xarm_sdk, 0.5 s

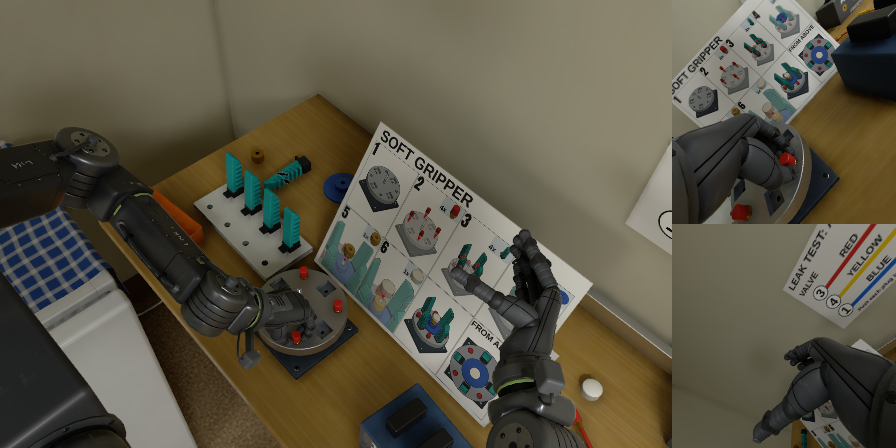R 515 -231 443, 17 97 17, 98 -15 -15, 81, tips 13 -10 103, 18 89 104, 3 90 105, -11 90 102, -24 88 86. L 423 1 82, 6 -3 -100, -97 22 -7, 10, tips 13 -26 104, 20 -49 105, 5 -49 105, -8 -36 47, -18 -35 42. Base. Camera 118 -403 998, 43 45 -78, 72 -69 0
right.set_servo_cartesian([515.2, -231.3, 442.9, -39.9, -76.9, -59.6])
right.set_gripper_position(850)
right.move_thumb(12.5, -10.4, 103.3)
right.move_index(17.8, 89.0, 104.3)
right.move_middle(3.3, 89.6, 105.3)
right.move_ring(-10.6, 89.9, 102.2)
right.move_little(-23.6, 87.8, 85.8)
left.set_servo_cartesian([423.2, 1.2, 82.5, -176.1, -0.9, -103.0])
left.set_gripper_position(107)
left.move_thumb(13.2, -26.5, 103.5)
left.move_index(19.7, -49.3, 105.2)
left.move_middle(5.3, -49.2, 104.7)
left.move_ring(-8.2, -35.8, 46.6)
left.move_little(-18.5, -35.3, 42.3)
base.move(0.0, 0.0, 0.0)

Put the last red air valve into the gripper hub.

right.set_servo_cartesian([515.0, -230.8, 443.1, -40.0, -76.9, -59.5])
left.set_servo_cartesian([425.3, 10.3, 125.9, -176.1, -3.6, -96.9])
left.set_gripper_position(405)
left.move_thumb(13.2, -12.7, 104.5)
left.move_index(19.8, -64.4, 105.1)
left.move_middle(5.3, -63.9, 105.6)
left.move_ring(-8.1, -34.0, 51.8)
left.move_little(-17.9, -33.6, 46.8)
